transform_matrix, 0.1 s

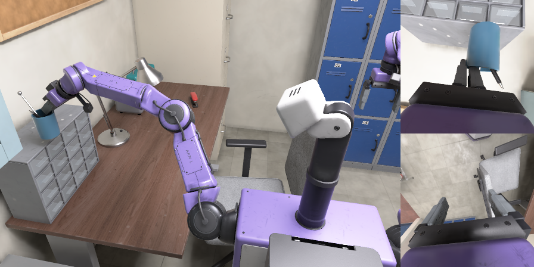R 518 -245 1183, 0 0 -100, 0 100 0, 94. L 322 849 1159, 10 75 -65, -99 13 0, 10. Camera -494 156 1670, 82 16 -55, 20 -98 0
right matrix: -1.000 0.000 0.000 0.518 0.000 1.000 0.002 -0.245 0.000 0.002 -1.000 1.183; gripper: 0.094
left matrix: -0.088 -0.991 0.101 0.322 -0.648 0.134 0.750 0.849 -0.756 0.001 -0.654 1.159; gripper: 0.010

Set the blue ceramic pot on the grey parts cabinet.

right matrix: -1.000 0.000 0.001 0.518 0.000 1.000 0.002 -0.246 -0.001 0.002 -1.000 1.183
left matrix: -0.162 -0.969 0.184 0.296 -0.628 0.245 0.739 0.903 -0.761 0.004 -0.648 1.154; gripper: 0.000
